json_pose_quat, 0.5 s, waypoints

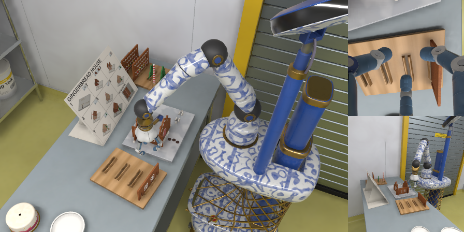R 408 235 145, -1 -5 -100, -69 72 -3, 44, tips 0 -30 147, 26 15 147, -26 15 147. Base. Camera 5 1003 1313, 23 -62 -74, -93 -38 3
{"arm": {"position": [0.408, 0.235, 0.145], "rotation": [0.012, 0.373, -0.927, 0.020], "gripper": 0.044, "thumb": [0.000, -0.030, 0.147], "index": [0.026, 0.015, 0.147], "middle": [-0.026, 0.015, 0.147]}, "base": [0.000, 0.000, 0.000]}

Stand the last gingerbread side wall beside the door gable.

{"arm": {"position": [0.358, 0.331, 0.132], "rotation": [0.002, 0.646, -0.764, 0.006], "middle": [-0.026, 0.016, 0.147]}}
